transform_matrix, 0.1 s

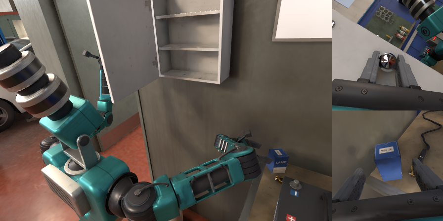R 639 -410 1004, 54 -75 -38, -82 -58 -1, 94. L 336 174 1484, -55 -79 26, -38 -3 -92, 34. Camera -145 -483 1618, 70 55 -46, 58 -81 -9
right matrix: 0.216 -0.816 0.537 0.639 -0.314 -0.579 -0.753 -0.410 0.924 -0.007 -0.381 1.004; gripper: 0.094
left matrix: -0.741 -0.382 -0.553 0.336 0.608 -0.032 -0.793 0.174 0.285 -0.924 0.256 1.484; gripper: 0.034

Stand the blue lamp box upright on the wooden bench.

right matrix: 0.243 -0.821 0.517 0.631 -0.347 -0.571 -0.744 -0.399 0.906 0.001 -0.424 1.011
left matrix: -0.741 -0.380 -0.554 0.336 0.609 -0.031 -0.793 0.173 0.285 -0.924 0.254 1.484; gripper: 0.000
